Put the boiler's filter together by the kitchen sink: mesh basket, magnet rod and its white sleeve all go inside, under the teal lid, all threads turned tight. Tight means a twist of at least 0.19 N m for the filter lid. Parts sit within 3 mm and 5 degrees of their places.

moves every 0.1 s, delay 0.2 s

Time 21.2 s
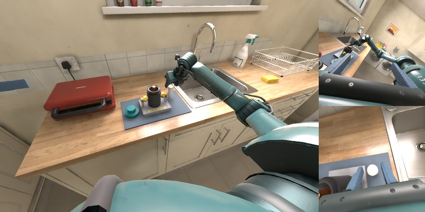C542 R510592396477582553592501539047e576573321 L421533301588507546545464419110e387592239

hold
hold
R500500500500500500471
hold
hold
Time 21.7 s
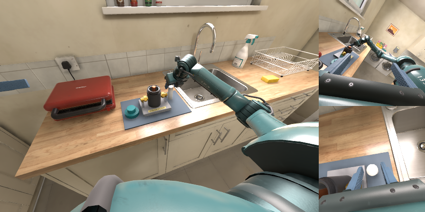C542 R510592396477582553592500539044e576573321 L421533301588507546545464419110e387592239

hold
hold
hold
hold
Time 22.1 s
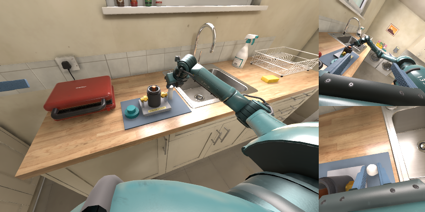C542 R510592396477582553592501539028e576573321 L421533301588507546545464419110e387592239

hold
R500490500
R500479500
R500465500
R499456500500498500500
R499450500500496500500
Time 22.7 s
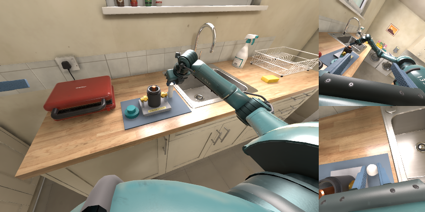C542 R510584396477582553592500539028e575570323 L421533301588507546545464419110e387592239

R497449498500494500500
R492451494500494500500
R485454488500494500500e482480512
R474466480500494500500e479487510
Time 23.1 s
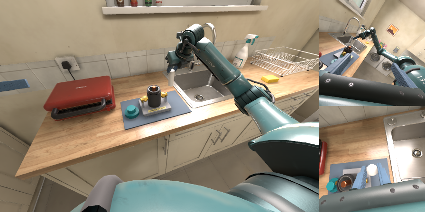C542 R508562395473582551589500546028e572560328 L421533301588507546545464419110e387592239

R465479474500494500500
R461491470500494500500
R462500470500494500500
R471509478500496500500
